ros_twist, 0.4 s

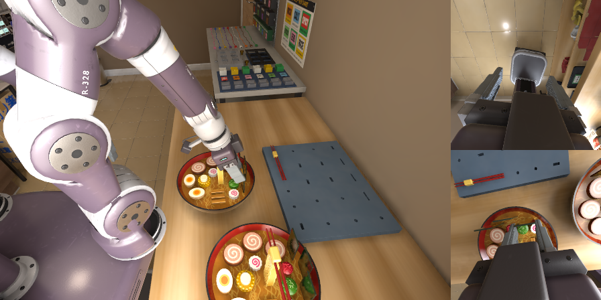R 257 -397 142, 7 -37 -93, -98 -19 0, 39. L 341 79 93, 0 0 -100, 0 -100 0, 94. Base. Camera -157 -418 594, 74 9 -67, 10 -99 -3

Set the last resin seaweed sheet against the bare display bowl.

right_twist: {linear: {x: 0.001, y: 0.000, z: -0.024}, angular: {x: 0.00, y: 0.00, z: 0.00}}
right_gripper: {position: 0.029}
left_twist: {linear: {x: 0.000, y: 0.000, z: 0.000}, angular: {x: 0.00, y: 0.00, z: 0.00}}
left_gripper: {position: 0.094}
cmd_vel: {linear: {x: 0.000, y: 0.000}, angular: {z: 0.000}}
